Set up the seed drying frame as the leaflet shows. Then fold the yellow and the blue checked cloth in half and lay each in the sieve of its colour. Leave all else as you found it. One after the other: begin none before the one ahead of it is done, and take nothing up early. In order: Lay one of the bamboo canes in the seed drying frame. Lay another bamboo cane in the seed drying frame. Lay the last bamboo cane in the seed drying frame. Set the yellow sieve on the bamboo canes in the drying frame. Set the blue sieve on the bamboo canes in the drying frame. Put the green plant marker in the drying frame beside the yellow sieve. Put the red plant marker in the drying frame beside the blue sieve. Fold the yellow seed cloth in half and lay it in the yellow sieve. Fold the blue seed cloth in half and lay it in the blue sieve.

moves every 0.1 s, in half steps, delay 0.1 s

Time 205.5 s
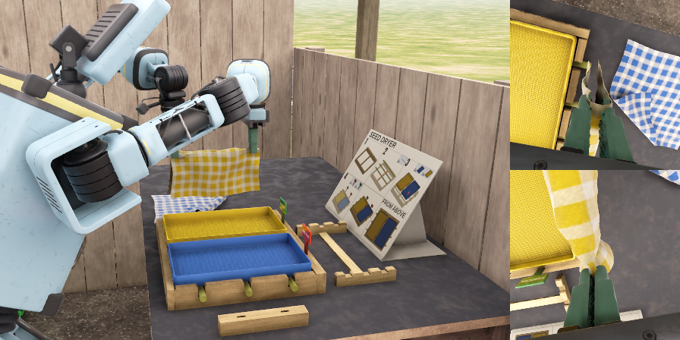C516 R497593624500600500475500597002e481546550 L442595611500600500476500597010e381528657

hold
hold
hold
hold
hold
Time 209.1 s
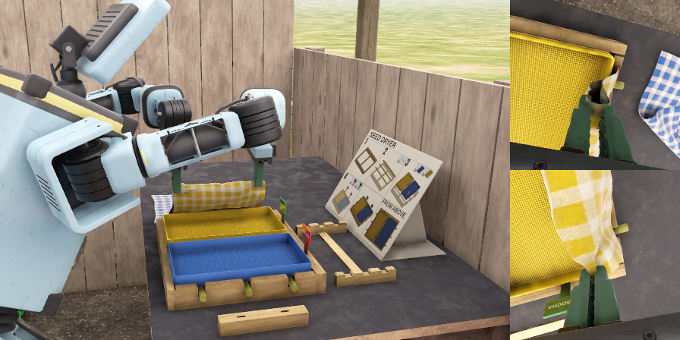C516 R500612603497599514478486597002e500552519 L446614590496599514478486596010e407557648

R509532463509500502500 L509532463507500501500
R508532464507500501500 L508532464507500501500
R508532464507500501500 L507532466507500501500
R508532467506500503500 L508530467507500501500
R508532470506500503500e504510463 L508530470
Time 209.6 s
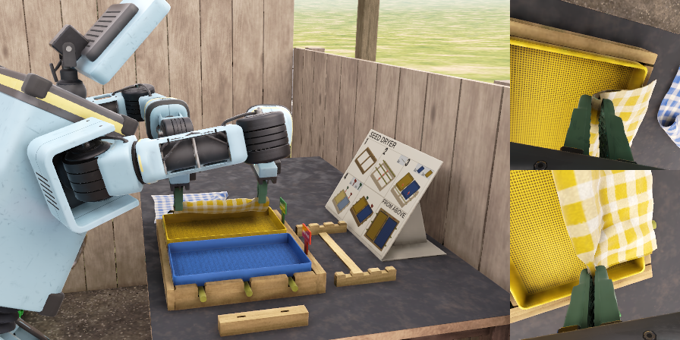C516 R503621593496598521479478595002e503557505 L448623580495598521478478595010e415560637

R507530471e504512466 L507530471504500501500
R507528471503500500500e503514470 L506530473
R506528473 L506528473
R506528476 L506528476
R505528477 L505528477
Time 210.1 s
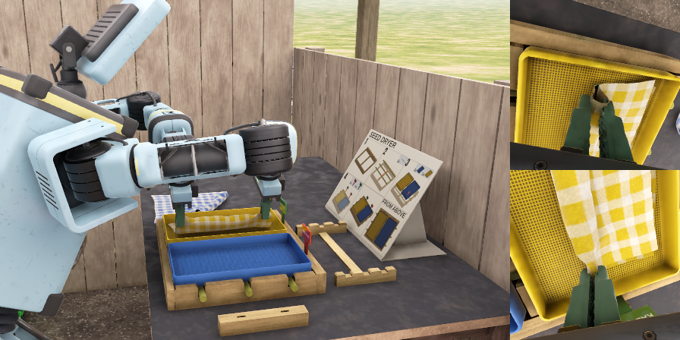C516 R505629585495597525479475594002e504561496 L450631572494597525478475594010e420565628

R505526480 L505526480500500500500e510526477
R505520483 L503520484e508532483
R504514490 L502512489e505526488
R501506496 L501506496e503514494
R499502499500498500518 L500502500500500500510
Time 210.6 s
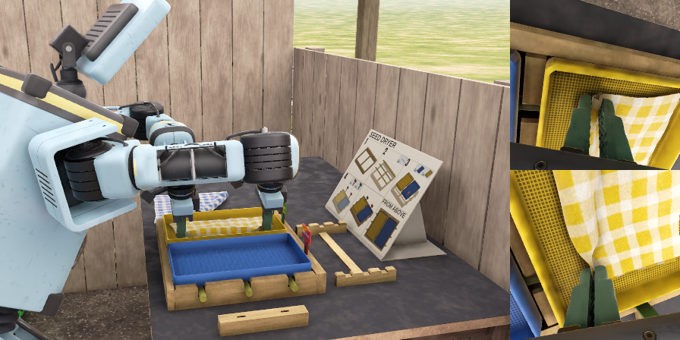C516 R506635580495597525479475594002e504563492 L451636567494597525478474594010e422571623

R500500500
L500500500
hold
hold
hold
hold
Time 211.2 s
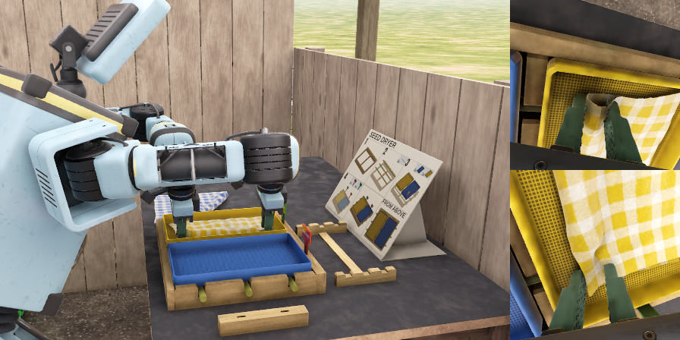C516 R506635580494597525478475594020e504563492 L451637567494597525478474594020e422572623

hold
R499500501
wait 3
R501488496 L500486497e500506500
R503472494 L501470493e500504500
R504454490 L500452494e500498500
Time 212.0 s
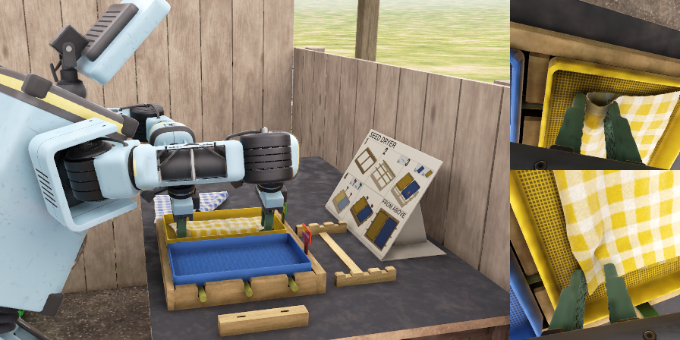C516 R506633580494597525478475594020e504563492 L451635567494597525478475594020e422572623

R505440486 L496436499e500488500
R509418484500498500500 L484420515500498500500e491448519
R506412487500492500500 L471414535499494499500e477404541
R497434500500480497500e495480490 L460430559498482496500e459394560
R484470515498470496503e499488518 L453458573497470494500e449430578
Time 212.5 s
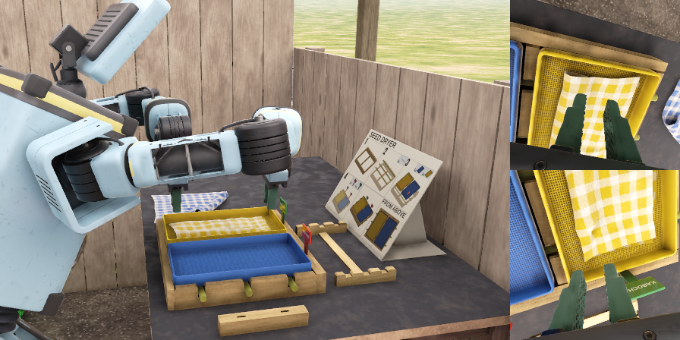C516 R507614576494597525474474593020e502556487 L447616571495597524475475594020e420561627

R479492524497464494500 L450478582496464496500
R476502527498462496500 L450488582494464495500
R474508525498464496500 L450492579494462495500
R476506524498464496503 L450490579496462496500
R476504524500464494500 L452490580496462496500
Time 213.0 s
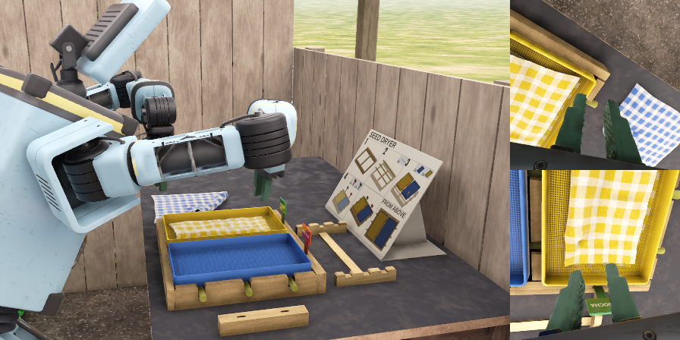C516 R501613582491597521444477580027e503555493 L434611593493598517444482581020e404552650

R476506524498464496500 L452492580494462495500
R476506524497464494500 L452492580495462493500
R476506524498464493503 L452492580497464494500e402496557
R476504524500464494500 L453490579496464496500
R476506524498462496500 L450490579494462495500
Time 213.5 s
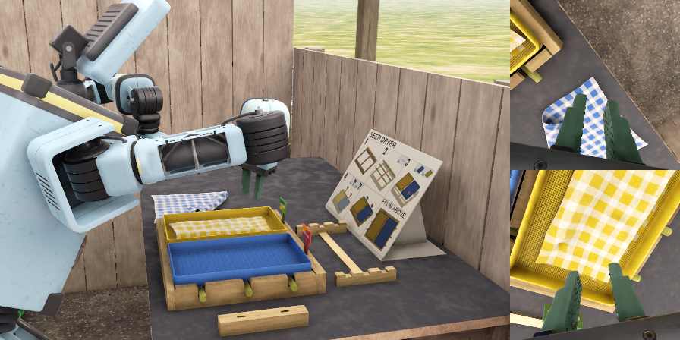C516 R495614588490598517421482559029e503555502 L422608612494599511421488560020e380552669

R476506524498462496500 L452490580495462493500
R476506524498464496500e495498536 L452492580497464494500
R477504525500464494500e493492534 L452490580496464496500
R477504525500464494504e493496534 L453490579494462495500
R476504524498464496500e493504537 L456490576495464493500
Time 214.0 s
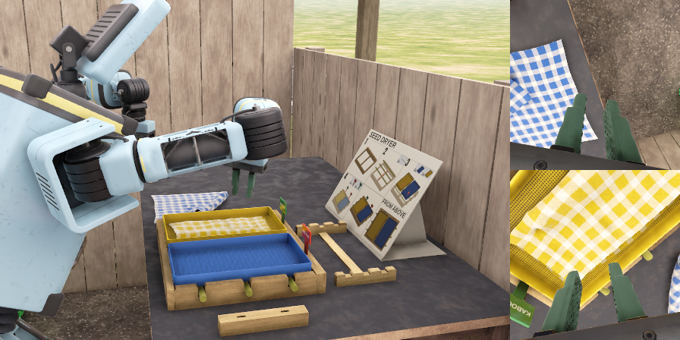C516 R488616595489599512404486525031e502555512 L408605636497600503404496527020e350556679

R477508522498464496500e493506534 L458494567496468496500
R479506524500464494500 L470494551497476497500
R479504524498464493503 L482496532499484499500
R477506525497464494500 L491498516
R477506525498464496500
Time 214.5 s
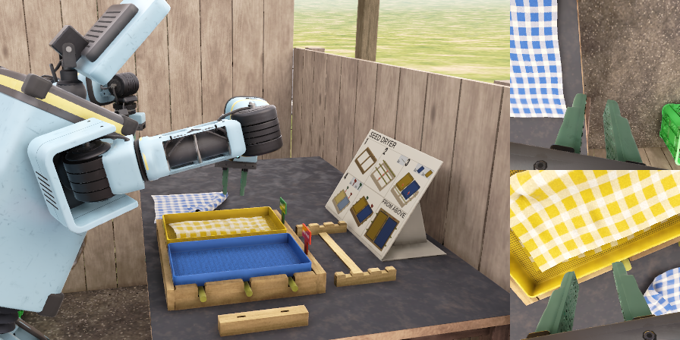C516 R482617601491599507401492492036e500556521 L400604650500600499400500504020e330560678

R477506522498464496500
R477504522500464494503
R476504524500462494500
R477506525498462496500
R477506525498464496500
